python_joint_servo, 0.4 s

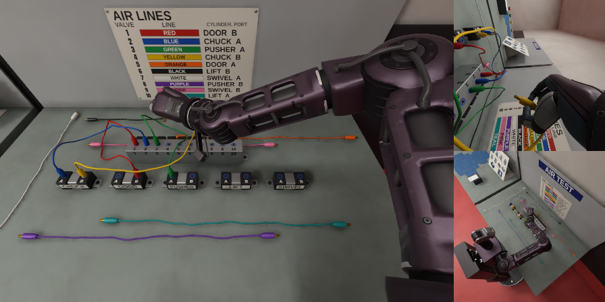R joints 103 16 -118 106 -8 -36 72, 545 145 195, 76 25 -60, 3 91 42, 4, tips 15 26 90, 15 48 91, 6 38 52, -8 36 47, -18 35 43. Torso joints 676. Base. Head 0 50. Camera 128 -1 532, 64 0 -77, 0 -100 0
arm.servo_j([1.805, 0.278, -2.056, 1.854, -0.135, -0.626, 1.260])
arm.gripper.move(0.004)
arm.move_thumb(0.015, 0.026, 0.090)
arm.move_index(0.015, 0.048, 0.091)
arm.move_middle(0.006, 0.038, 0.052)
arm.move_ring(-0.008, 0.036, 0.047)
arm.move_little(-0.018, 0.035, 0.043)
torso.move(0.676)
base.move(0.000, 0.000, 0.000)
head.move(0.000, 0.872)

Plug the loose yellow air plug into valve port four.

arm.servo_j([1.762, 0.224, -2.067, 1.739, -0.351, -0.459, 1.142])
arm.gripper.move(0.000)
arm.move_thumb(0.015, 0.029, 0.088)
arm.move_index(0.017, 0.043, 0.089)
arm.move_little(-0.018, 0.035, 0.042)
head.move(0.002, 0.873)
